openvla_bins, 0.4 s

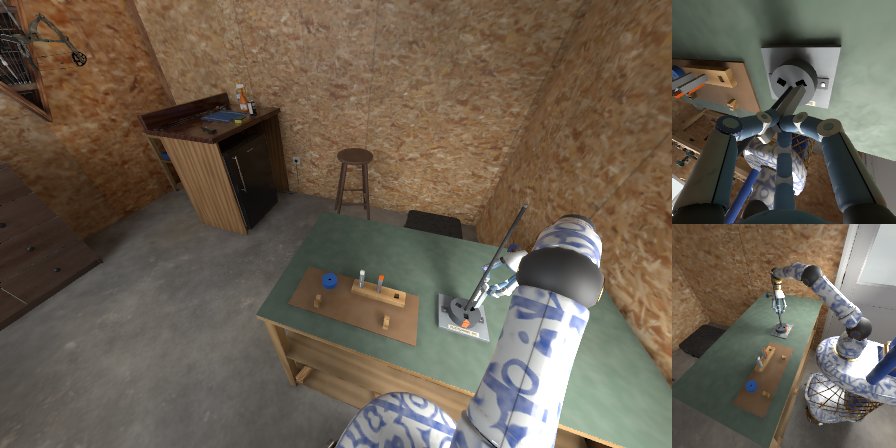R 466 196 678, -46 73 51, 55 68 -48, 5, tips 0 -14 146, 3 2 141, -12 7 145. Base. Camera 1558, 0 -77 -64

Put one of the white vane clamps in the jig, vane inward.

126 135 132 134 121 125 0 128 128 128 129 128 129 128 127 128 128 128 128
